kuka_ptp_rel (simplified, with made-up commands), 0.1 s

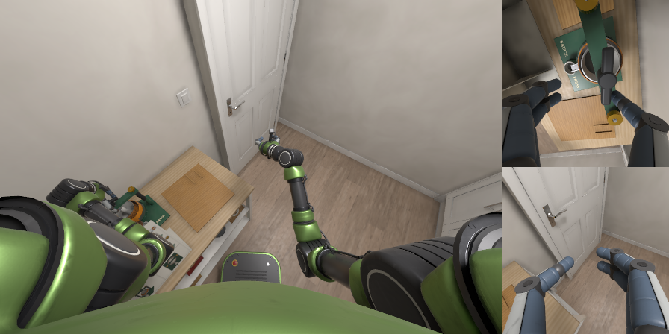R joints -12 4 109 38 -56 71, 661 -56 379, 87 3 -49, 5 -100 1, 33, tips 0 -26 145, 12 24 147, -12 25 146. L joints 61 12 99 16 -80 154, 344 643 263, -8 -5 -100, 84 54 -9, 71, tips 0 45 146, 12 -43 146, -12 -43 147. Torso joints 838. Base. Head 2 58. Camera 103 5 1009, 53 2 -85, 3 -100 0

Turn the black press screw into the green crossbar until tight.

R: PTP_REL {A1 -0.05, A2 0.03, A3 -0.04, A4 -0.05, A5 0.02, A6 0.03}
R: GRIP(32.9)
L: PTP_REL {A1 1.94, A2 -0.97, A3 1.23, A4 0.97, A5 -0.80, A6 -1.64}
